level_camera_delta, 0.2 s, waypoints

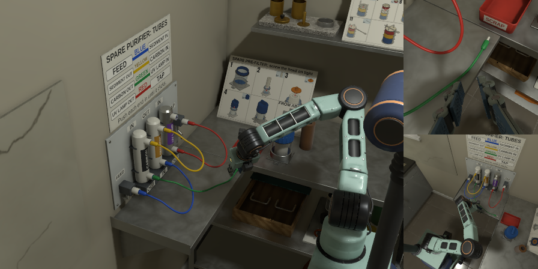R 131 1086 1433, -10 83 55, 94 -10 32, 27. Base. Camera 1189, 0 54 84, 100 0 0

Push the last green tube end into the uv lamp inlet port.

R523507541498509507500 B500500500
